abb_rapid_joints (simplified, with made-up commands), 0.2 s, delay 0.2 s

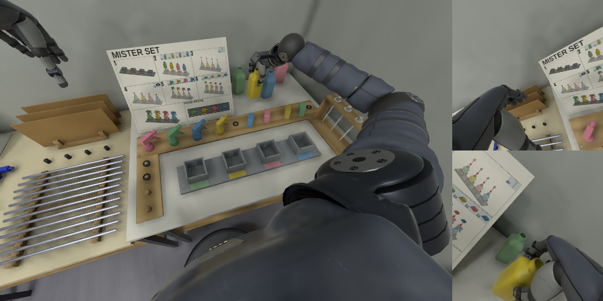R joints 39 73 -32 99 53 -57 34, 590 -476 136, 20 -4 -98, 96 -18 21, 46, tips 16 12 125, 23 73 125, 6 73 125, -10 40 58, -21 39 53. L joints 101 27 -70 89 67 -97 56, 602 96 333, 0 0 -100, -100 0 0, 96, tips 15 12 123, 21 -106 124, 4 -106 125, -13 -107 122, -28 -104 102. Torso joints 627. Base. Head -31 56. Camera 111 -37 526, 48 -29 -83, -52 -85 0
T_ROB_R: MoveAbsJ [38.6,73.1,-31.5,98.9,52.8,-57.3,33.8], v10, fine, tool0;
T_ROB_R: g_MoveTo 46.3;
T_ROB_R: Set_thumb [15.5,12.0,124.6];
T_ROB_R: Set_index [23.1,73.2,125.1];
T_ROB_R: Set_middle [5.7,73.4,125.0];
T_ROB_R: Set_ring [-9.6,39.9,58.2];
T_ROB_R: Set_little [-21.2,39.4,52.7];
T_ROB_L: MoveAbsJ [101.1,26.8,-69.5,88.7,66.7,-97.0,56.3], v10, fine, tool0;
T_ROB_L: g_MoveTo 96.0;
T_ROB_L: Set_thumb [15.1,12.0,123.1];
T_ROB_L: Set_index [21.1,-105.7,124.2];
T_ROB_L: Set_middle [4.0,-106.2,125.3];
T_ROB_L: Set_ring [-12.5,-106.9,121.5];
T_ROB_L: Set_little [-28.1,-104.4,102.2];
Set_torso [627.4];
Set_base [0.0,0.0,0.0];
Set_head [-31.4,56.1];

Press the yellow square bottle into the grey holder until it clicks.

T_ROB_R: MoveAbsJ [32.3,84.7,-30.0,110.3,69.7,-47.2,23.0], v300, fine, tool0;
T_ROB_R: g_MoveTo 31.5;
T_ROB_R: Set_thumb [18.0,44.8,117.5];
T_ROB_R: Set_index [21.7,56.8,121.2];
T_ROB_R: Set_middle [5.2,58.3,119.7];
T_ROB_R: Set_ring [-9.6,41.5,56.7];
T_ROB_R: Set_little [-21.0,40.1,51.8];
T_ROB_L: MoveAbsJ [101.1,26.9,-69.5,88.8,66.7,-97.0,56.4], v10, fine, tool0;
